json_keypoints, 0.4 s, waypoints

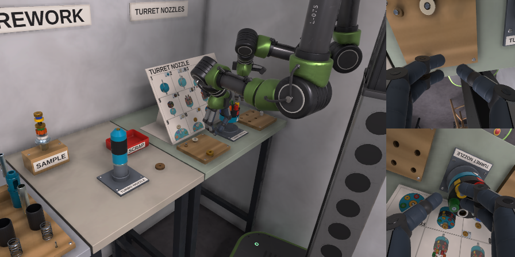R 345 -177 159, 0 0 -100, -24 97 0, 22, tips 0 -20 146, 12 19 147, -12 20 147. L 349 35 92, 0 0 -100, -48 -88 0, 15, tips 0 16 145, 12 -16 146, -12 -16 147. Base. Camera -11 961 602, 39 -80 -46, -88 -47 6
{"right": {"points": [345.6, -177.3, 278.8, 350.2, -197.3, 158.7, 340.1, -156.7, 158.9], "thumb": [0.0, -19.7, 145.8], "index": [11.5, 18.7, 146.8], "middle": [-11.5, 19.8, 146.8]}, "left": {"points": [349.2, 35.3, 212.3, 340.4, 19.9, 92.3, 357.1, 50.7, 92.3], "thumb": [0.0, 16.5, 145.0], "index": [11.5, -15.8, 146.5], "middle": [-11.5, -15.7, 146.6]}, "base": [0.0, 0.0, 0.000]}

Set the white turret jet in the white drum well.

{"right": {"points": [303.7, -314.7, 212.7, 299.2, -335.6, 92.7, 306.6, -294.1, 92.6], "thumb": [0.0, -19.9, 145.8], "index": [11.5, 18.9, 146.8], "middle": [-11.5, 19.2, 146.6]}, "left": {"points": [348.8, 34.8, 212.5, 340.0, 19.4, 92.5, 356.8, 50.4, 92.5], "thumb": [0.0, 16.6, 145.0], "index": [11.5, -15.5, 146.6], "middle": [-11.5, -15.2, 146.6]}, "base": [-0.1, 0.1, 0.000]}
